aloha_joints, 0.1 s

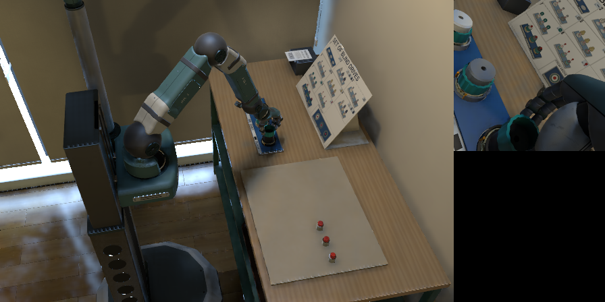R joints -28 47 110 -14 0, 547 281 86, 0 0 -100, 88 48 0, 44, tips 16 16 124, 24 75 125, 6 75 125. Torso joints 677. Base. Camera 120 -1072 1434, 13 68 -72, 98 -20 -1
[-0.497, 0.818, 1.919, -0.244, 0.000, 0.46, 0.016, 0.016, 0.124, 0.024, 0.075, 0.125, 0.006, 0.075, 0.125, 0.677, 0.000, 0.000, 0.000]

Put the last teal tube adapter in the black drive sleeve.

[-0.498, 0.853, 1.903, -0.264, 0.001, 0.30, 0.017, 0.030, 0.122, 0.023, 0.068, 0.124, 0.006, 0.069, 0.124, 0.677, 0.000, 0.000, 0.000]
